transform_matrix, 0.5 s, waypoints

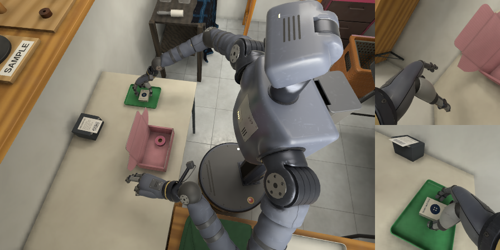R 544 -443 29, 8 33 -94, 97 -24 0, 68, tips 15 6 125, 24 88 125, 6 89 125, -10 40 66, -21 39 60. L 505 140 255, 50 0 -87, -76 47 -44, 96, tips 15 12 123, 24 -105 124, 6 -106 125, -9 -40 67, -21 -39 60. Base. Camera 323 280 1031, -1 -43 -90, -99 12 -4
right matrix: 0.221 0.972 0.080 0.544 0.913 -0.235 0.334 -0.443 0.344 -0.001 -0.939 0.029; gripper: 0.068; thumb: 0.015 0.006 0.125; index: 0.024 0.088 0.125; middle: 0.006 0.089 0.125; ring: -0.010 0.040 0.066; little: -0.021 0.039 0.060
left matrix: -0.406 -0.765 0.500 0.505 -0.883 0.469 -0.001 0.140 -0.233 -0.442 -0.866 0.255; gripper: 0.096; thumb: 0.015 0.012 0.123; index: 0.024 -0.105 0.124; middle: 0.006 -0.106 0.125; ring: -0.009 -0.040 0.067; little: -0.021 -0.039 0.060
base: 0.000 0.000 0.000

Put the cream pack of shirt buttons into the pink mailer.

right matrix: 0.221 0.972 0.082 0.545 0.913 -0.236 0.332 -0.440 0.342 0.002 -0.940 0.023; gripper: 0.059; thumb: 0.015 0.013 0.125; index: 0.024 0.079 0.125; middle: 0.006 0.081 0.125; ring: -0.010 0.040 0.065
left matrix: -0.406 -0.765 0.500 0.505 -0.883 0.469 -0.001 0.140 -0.233 -0.443 -0.866 0.255; index: 0.023 -0.106 0.124
